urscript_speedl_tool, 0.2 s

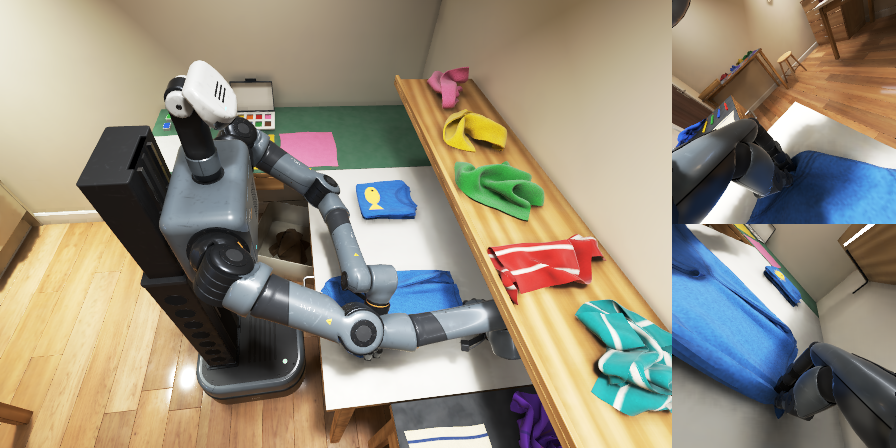R 430 897 386, 13 99 9, -6 -8 100, 0, tips 15 40 123, 24 52 125, 6 53 125, -13 48 121. L 119 894 306, 0 100 1, 11 -1 99, 0, tips 14 -38 124, 24 -51 125, 6 -53 126, -13 -48 121. Base. Camera 1721, 4 77 64, 100 -5 0

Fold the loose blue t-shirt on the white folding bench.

speedl(in_tool([0.000, 0.000, 0.000, 0.00, 0.00, 0.00]), a=5) # right
rq_move(255) # right
set_thumb([0.000, 0.000, 0.000]) # right
set_index([0.000, 0.000, 0.000]) # right
set_middle([0.000, 0.000, 0.000]) # right
set_ring([0.000, 0.000, 0.000]) # right
speedl(in_tool([0.002, -0.006, 0.003, 0.00, 0.00, 0.00]), a=5) # left
rq_move(255) # left
set_thumb([-0.008, 0.056, 0.040]) # left
set_index([0.005, -0.050, 0.025]) # left
set_middle([0.000, -0.032, 0.009]) # left
set_ring([-0.002, -0.022, 0.003]) # left
set_base([0.000, 0.000, 0.00])
